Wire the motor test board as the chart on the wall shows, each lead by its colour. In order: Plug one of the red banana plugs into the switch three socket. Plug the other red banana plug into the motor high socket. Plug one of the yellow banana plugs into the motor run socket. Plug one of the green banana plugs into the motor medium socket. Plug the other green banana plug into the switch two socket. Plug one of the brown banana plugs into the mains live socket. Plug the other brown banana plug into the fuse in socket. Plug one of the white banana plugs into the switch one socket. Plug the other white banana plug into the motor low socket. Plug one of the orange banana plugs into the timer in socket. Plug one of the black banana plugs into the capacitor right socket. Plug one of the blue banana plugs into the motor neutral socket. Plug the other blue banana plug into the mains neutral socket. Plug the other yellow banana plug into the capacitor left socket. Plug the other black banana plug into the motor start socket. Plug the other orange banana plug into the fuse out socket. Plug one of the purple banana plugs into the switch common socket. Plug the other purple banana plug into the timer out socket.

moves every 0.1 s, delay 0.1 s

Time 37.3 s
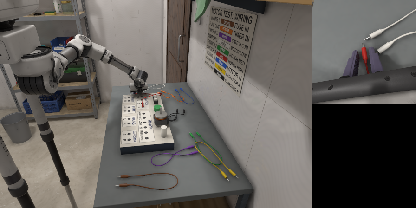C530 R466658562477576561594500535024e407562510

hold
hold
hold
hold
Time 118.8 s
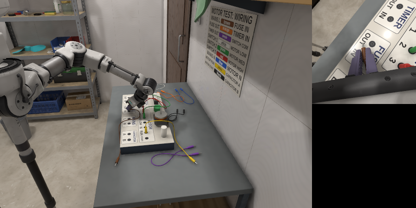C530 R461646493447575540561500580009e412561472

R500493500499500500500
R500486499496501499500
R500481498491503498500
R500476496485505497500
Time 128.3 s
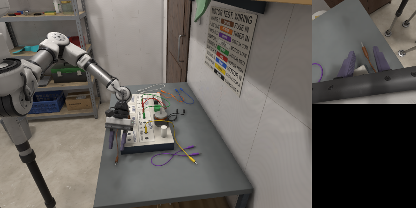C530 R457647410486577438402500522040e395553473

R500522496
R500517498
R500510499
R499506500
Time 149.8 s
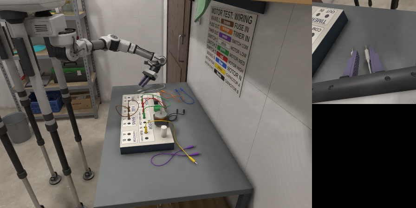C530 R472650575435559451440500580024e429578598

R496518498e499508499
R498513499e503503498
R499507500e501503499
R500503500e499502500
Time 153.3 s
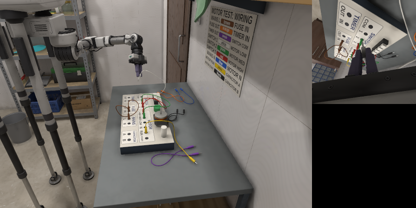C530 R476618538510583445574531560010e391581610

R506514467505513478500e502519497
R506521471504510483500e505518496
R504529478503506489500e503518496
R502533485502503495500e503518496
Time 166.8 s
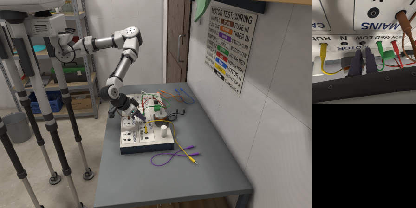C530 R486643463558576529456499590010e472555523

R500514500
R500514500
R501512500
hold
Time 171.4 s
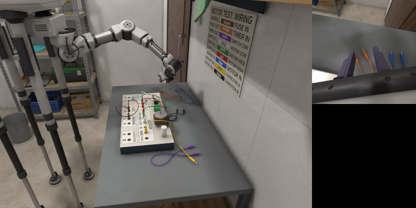C530 R514635565474563573589486543040e460553564

R504524506500505511500
R503513503500503506500
hold
hold
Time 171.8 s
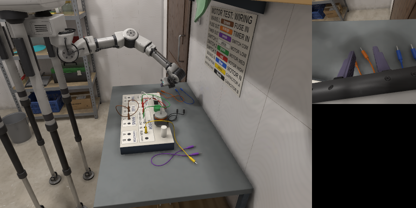C530 R516644568469559575592500538040e464563559

R500500499500500500500
hold
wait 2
R498506503500500500484
R496513506
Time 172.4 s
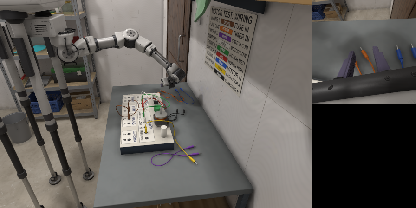C530 R516644568469559575593500538040e465563559

R495520509
R494524510
R495523508
R497518505500499500500e502509497
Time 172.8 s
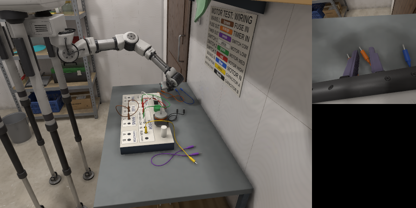C530 R513653571469559575592500538024e464568560

R499511502e502505497
R500506500
R500503500
hold
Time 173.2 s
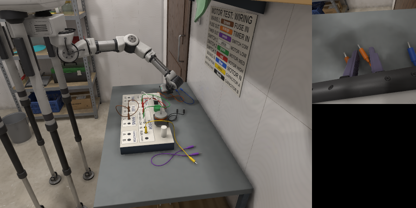C530 R513657572468559575592500539024e464571560

hold
R500500500500500500476
hold
hold
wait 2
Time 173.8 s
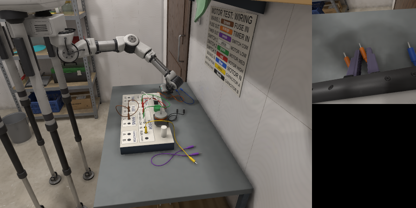C530 R513657572468559575592500539010e464571560

hold
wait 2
R500497500
R500493500
R500485500
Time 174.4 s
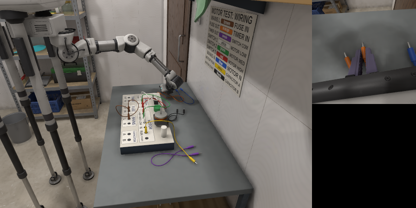C530 R513657572468559575592500539009e464571560

R499479500
R498470499496501499500
R496463497491501499500e487467518
R492456494485501498500e479459525
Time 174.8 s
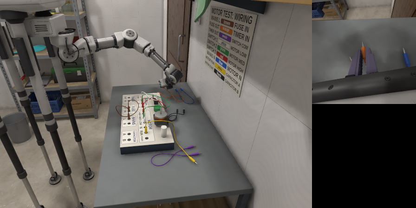C530 R512646572470562572593501538009e462565563

R488453490479501497500e469459533
R483454485472501495500e459461539
R478458480468502494500e451467542
R471466474467503493500e446479543
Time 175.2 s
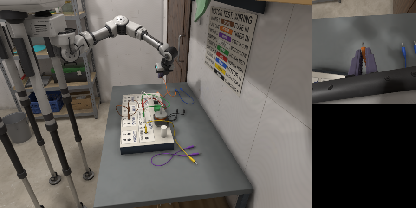C530 R507627567475584548593508535009e450547576

R466475469467503493500e443492543
R461485464467504492500e441505542
R458492460466504491500e439517540
R455498458466504490500e436530538
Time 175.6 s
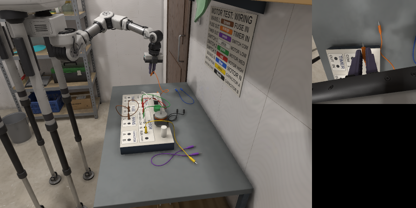C530 R491618553487599505596511524009e427542594

R455501458467504489500e436543533
R456505458469503489500e438551526
R458510460471503489500e440559518
R464517465476502490500e448556510
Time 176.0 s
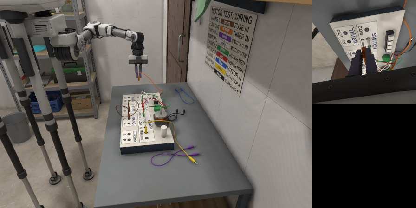C530 R472619535502592461599505515009e400558608

R471524471482502492500e458551503
R480529479489501496500e473538500
R487531486494500498500e485524498
R492529493e493516498
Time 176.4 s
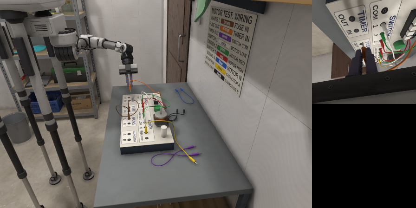C530 R461629524509580440599498513009e383578611

R496522497
R498514499
R500507500
hold
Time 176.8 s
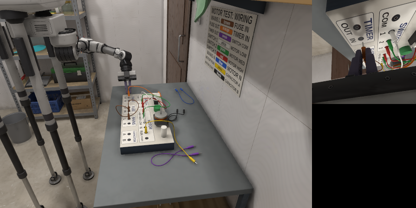C530 R459637522509579440599498513009e381584610

R500501500
hold
hold
R499502497501500501500
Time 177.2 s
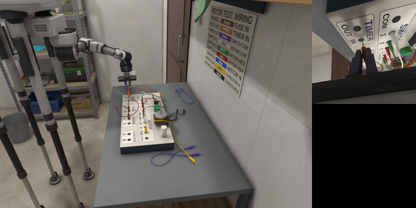C530 R459638522509579440599498513009e381584610

R499504495502500502500
R499506495
R499507497
R499508499
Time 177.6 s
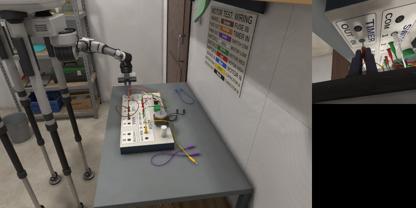C530 R459640521508580441599500513009e383583610

R500509500
R500511500
R500513500
R500514500
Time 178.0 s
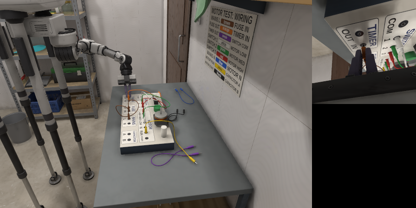C530 R459643521508580441599499513009e383585610

R500514500
R500510500502500501500
R500510500
hold
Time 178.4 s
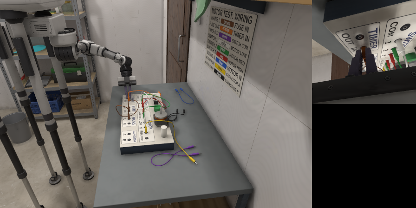C530 R459645521509579440599499513009e382587610

hold
R500506500
R500502500e506493501
R500500500
R500499500
hold
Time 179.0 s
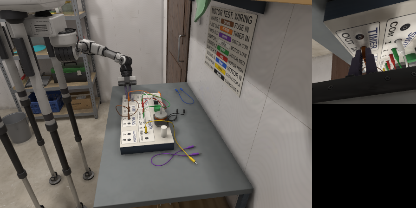C530 R459645521508580441599500513009e383586610

hold
R500499500500501500511
hold
hold
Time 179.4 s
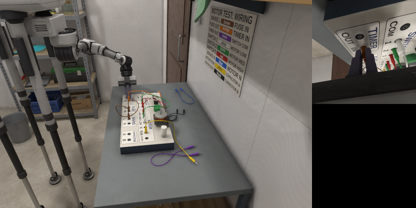C530 R459645521508581442599500513009e384585610

hold
hold
hold
R500498502
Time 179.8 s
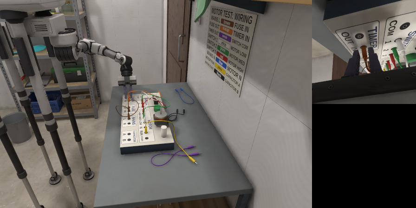C530 R459644521507581442599500512020e384585610

R499493505
R498485511
R497477517
R498468522
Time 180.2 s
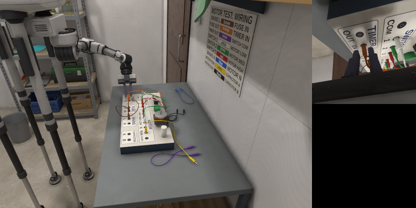C530 R459641523507581442599500512020e382584610

R498462526501500500500e483478501
R504462523504500499500e495472501
R513467514509501499500
R527475501515502498520
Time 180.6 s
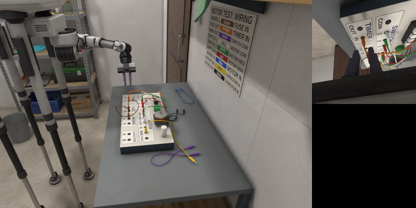C530 R459626533508582444599499513020e376575611

R541484488521503497500e568450495
R551492478525503497500e589446483
R557497473526503497500e596450469
R559500470525503497500e595458454
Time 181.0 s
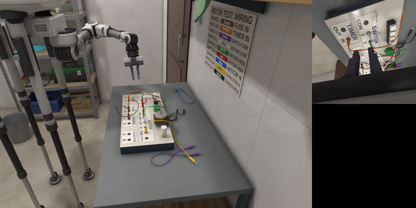C530 R474619530509595469599492507020e402556608

R560500470525503498500e589469444
R560500470525503498500e583490439
R560501470526504499500e576499432
R557507472526504500500e566500425
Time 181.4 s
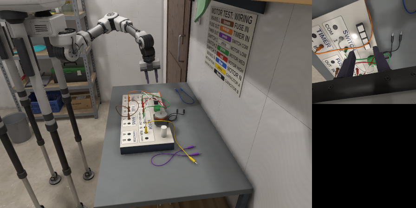C530 R499619518512599505599488499040e440543585

R552514475526503500500e555505422
R543524479526503501500e545514423
R535535483526503501500
R527541487524503502500
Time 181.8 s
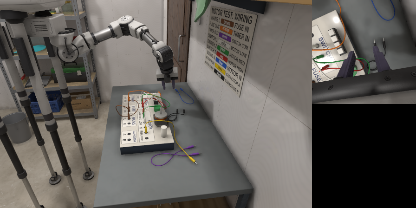C530 R521624507512591541599492489040e464546553

R519542491521502502500
R513535495517501501500
R508525497512501501500
R504515499507501501500
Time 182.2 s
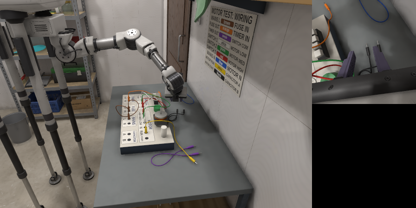C530 R530639502511574566599498485040e472560528

hold
hold
hold
hold
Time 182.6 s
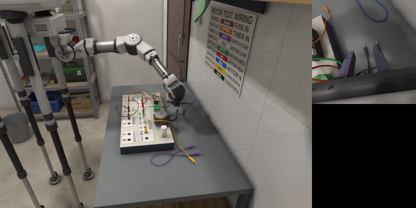C530 R531643501511570570599500484040e473564524

R500501500
R500502500
Re500497497
hold
hold
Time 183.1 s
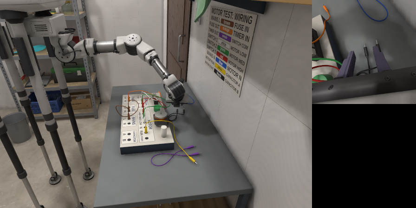C530 R531644501511570570599500484040e473564523

hold
R501506503503499499484
R501514506507499499500
R501522509510498499500
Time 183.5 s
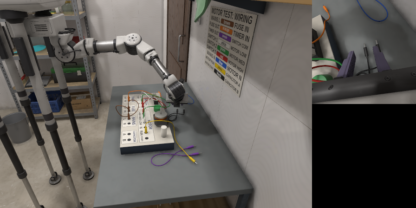C530 R532644502511569571599500485040e473564522

R502525510511498499500
R501524509508498499500
R500519505504499499500
R500512503
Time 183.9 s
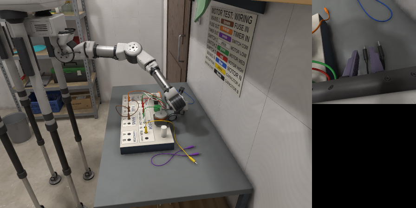C530 R532654506510559580599501487024e473574516

R500507501
hold
hold
R501500500500500500476
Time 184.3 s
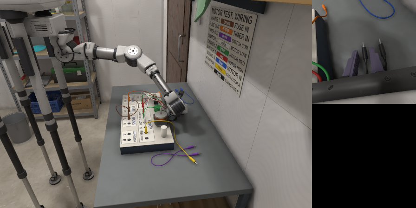C530 R532658506510558581599500488024e473577515

hold
R500500500
hold
hold
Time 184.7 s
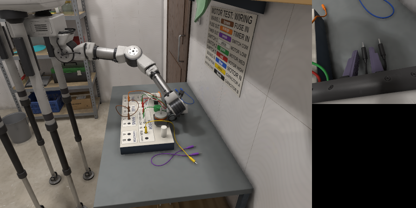C530 R532658506510558581599500488017e473577515

hold
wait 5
R500499500
hold
hold
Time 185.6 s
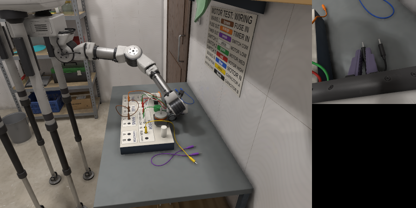C530 R532658506510558581599500488010e473577515

hold
R500497500
R500492500
R500485500
R499478498e500481504
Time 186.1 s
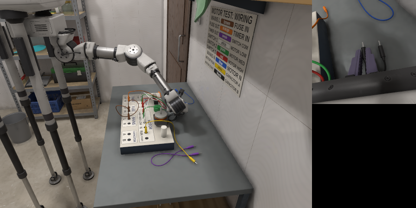C530 R532655507510558581599500488010e473576515

R500470494498500498500e501475503
R500464487497499496500
R500460478495498494500
R500458470493497491500
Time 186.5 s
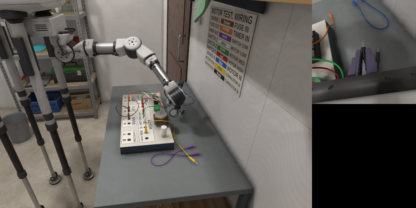C530 R532642503512560579599496488010e473567517

R501456463490496488500e496471495
R500455458488496486500
R500454456485495485500
R500454456482493484500
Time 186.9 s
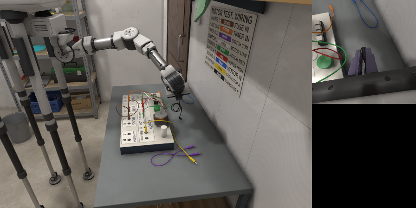C530 R532623486520569570597476496010e472555516

R501455456476492483500e494473505
R501455456472491483500e492472512
R501455456467490483500e493476519
R501456455463490484500e496488526
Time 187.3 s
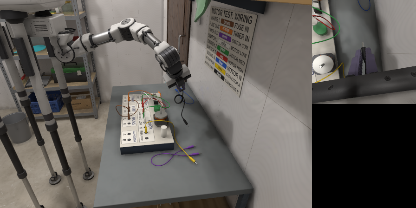C530 R533604467532584544587456521010e469544517

R501456456461489485500e499499528
R502455457460488486500
R502455459459488488500
R502454464457489490500e498506530
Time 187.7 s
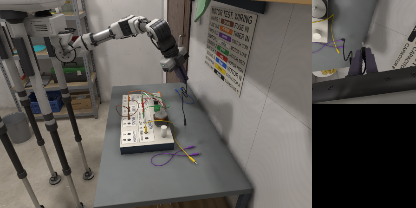C530 R533584448547588501571462560010e468541528

R501452473456490492500e497510535
R501450481455490494500e496516539
R501449490456491496500e497521536
R501449496460492497500e497523531
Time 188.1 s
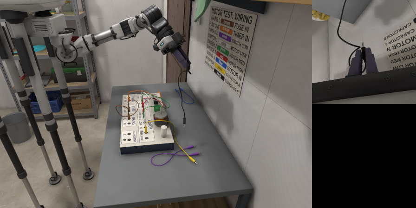C530 R533564437559569457557503582010e467545541

R501454499467493499500e498520521
R501462499474495501500e499516512
R501473499482497501500e500510506
R501483500490499500500
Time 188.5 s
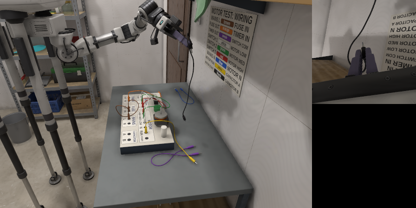C530 R533545436564545437549539578010e466552551

R500492500496500500500
hold
hold
hold
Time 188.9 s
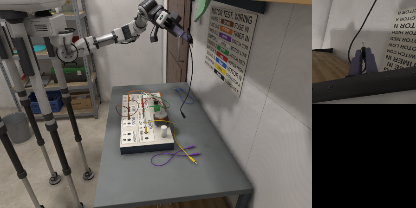C530 R533542436564541435549544575010e466554551

hold
hold
hold
hold
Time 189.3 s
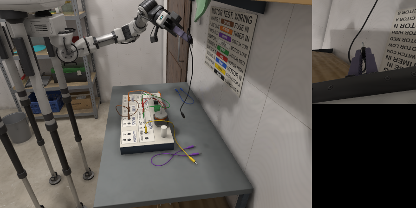C530 R533542436564541435549544576010e466554551

hold
hold
hold
hold
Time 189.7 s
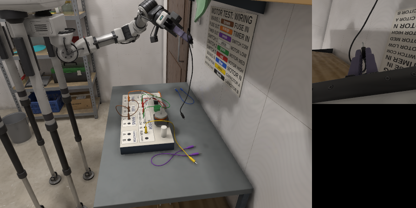C530 R533542436564541435549544576010e466554551

hold
hold
hold
hold
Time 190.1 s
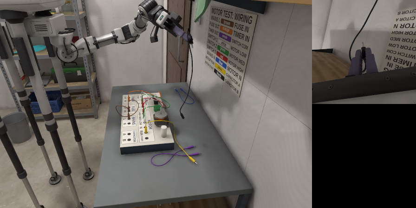C530 R533542436564541435549544576010e466554551

hold
hold
hold
hold
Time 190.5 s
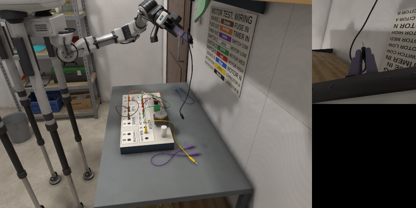C530 R533542436564541435549544576010e466554551

hold
hold
R499500498
R499500494
R497500489
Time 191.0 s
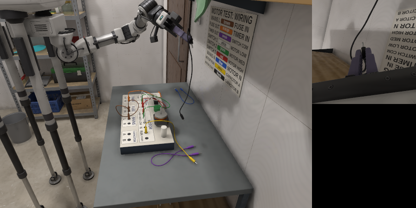C530 R533542436564541435549544576010e466554551

R496500485
R494500480500499500500
R493501475501498501500
R491501470502497502500e504486473
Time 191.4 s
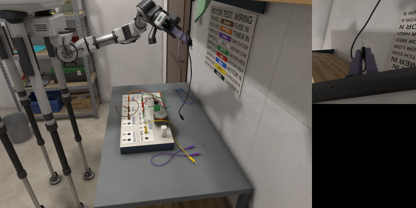C530 R531542428564541436548544576010e468553546

R490502466504497503500e503482468
R488503462505496503500e503482460
R487505460505495504500e502484455
R486508457505494504500e499484452
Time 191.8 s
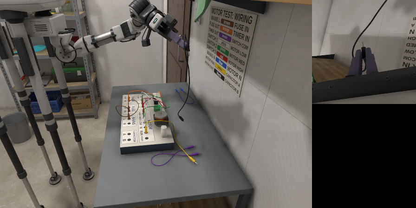C530 R526544413566548442542541581010e469546533

R485510456506494504500
R483513455506494504500
R483517457506494504500
R482522463505495504500
